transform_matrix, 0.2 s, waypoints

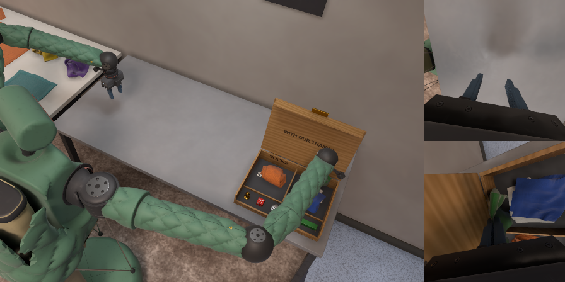R 703 -923 929, 38 -2 -93, -92 5 -38, 3. L 690 155 962, 0 0 -100, 98 -18 0, 50. Base. Camera -353 -814 2258, 58 24 -78, 42 -91 4
right matrix: -0.054 -0.924 0.379 0.703 -0.999 0.051 -0.020 -0.923 -0.001 -0.380 -0.925 0.929; gripper: 0.003
left matrix: 0.178 0.984 -0.004 0.690 0.984 -0.178 0.000 0.155 -0.001 -0.004 -1.000 0.962; gripper: 0.050
base: 0.000 0.000 0.000

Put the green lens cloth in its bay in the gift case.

right matrix: -0.056 -0.926 0.373 0.677 -0.998 0.051 -0.023 -0.922 0.002 -0.374 -0.927 0.917; gripper: 0.001
left matrix: 0.177 0.984 -0.007 0.690 0.984 -0.177 -0.003 0.155 -0.004 -0.007 -1.000 0.962
